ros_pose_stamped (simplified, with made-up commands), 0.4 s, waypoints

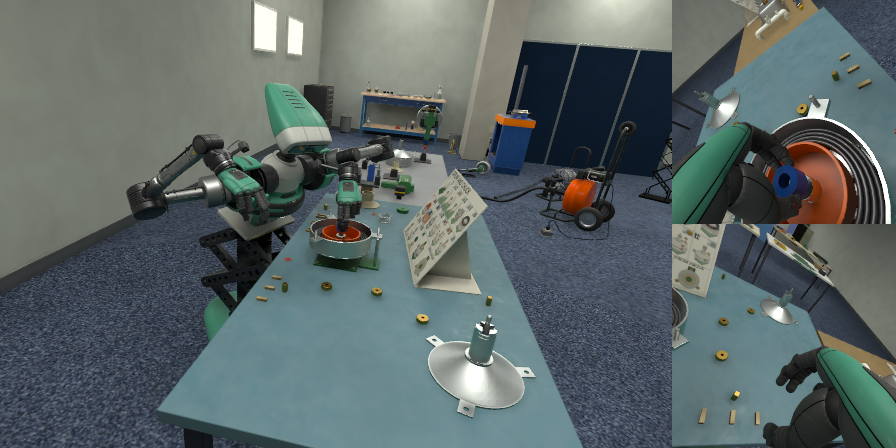R 402 -426 208, 16 9 -98, 99 0 16, 44, tips 15 17 125, 24 76 125, 6 77 125, -10 40 66, -21 39 60. L 484 -120 130, 1 2 -100, -63 78 1, 28, tips 14 -24 124, 23 -66 125, 6 -67 126, -10 -43 56, -22 -42 51. Base. Camera 1116 -1122 598, -51 78 -37, 82 57 8
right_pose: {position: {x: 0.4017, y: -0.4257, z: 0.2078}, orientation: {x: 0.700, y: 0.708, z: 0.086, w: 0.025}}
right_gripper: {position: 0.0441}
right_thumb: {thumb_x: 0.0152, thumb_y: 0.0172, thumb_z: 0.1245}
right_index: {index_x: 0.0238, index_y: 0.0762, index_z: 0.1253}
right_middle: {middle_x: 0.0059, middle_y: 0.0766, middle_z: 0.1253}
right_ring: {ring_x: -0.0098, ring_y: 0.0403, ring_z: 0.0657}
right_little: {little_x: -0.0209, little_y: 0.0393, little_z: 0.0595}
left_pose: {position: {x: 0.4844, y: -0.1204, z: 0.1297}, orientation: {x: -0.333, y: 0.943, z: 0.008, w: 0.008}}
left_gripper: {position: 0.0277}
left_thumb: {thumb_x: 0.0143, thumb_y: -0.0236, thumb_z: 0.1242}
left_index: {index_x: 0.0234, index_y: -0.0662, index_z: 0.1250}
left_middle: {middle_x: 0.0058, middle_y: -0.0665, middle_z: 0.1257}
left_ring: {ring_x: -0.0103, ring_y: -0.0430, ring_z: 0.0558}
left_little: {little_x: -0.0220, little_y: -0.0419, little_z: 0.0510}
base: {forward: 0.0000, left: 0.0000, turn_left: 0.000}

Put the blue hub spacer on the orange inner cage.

right_pose: {position: {x: 0.4017, y: -0.4256, z: 0.2078}, orientation: {x: 0.700, y: 0.708, z: 0.086, w: 0.025}}
right_gripper: {position: 0.0439}
right_thumb: {thumb_x: 0.0148, thumb_y: 0.0169, thumb_z: 0.1237}
right_index: {index_x: 0.0244, index_y: 0.0765, index_z: 0.1251}
right_little: {little_x: -0.0214, little_y: 0.0394, little_z: 0.0589}
left_pose: {position: {x: 0.4845, y: -0.1204, z: 0.1198}, orientation: {x: -0.333, y: 0.943, z: 0.008, w: 0.007}}
left_gripper: {position: 0.0129}
left_thumb: {thumb_x: 0.0143, thumb_y: -0.0346, thumb_z: 0.1222}
left_index: {index_x: 0.0225, index_y: -0.0603, index_z: 0.1235}
left_middle: {middle_x: 0.0058, middle_y: -0.0595, middle_z: 0.1237}
left_ring: {ring_x: -0.0105, ring_y: -0.0433, ring_z: 0.0555}
left_little: {little_x: -0.0214, little_y: -0.0411, little_z: 0.0513}
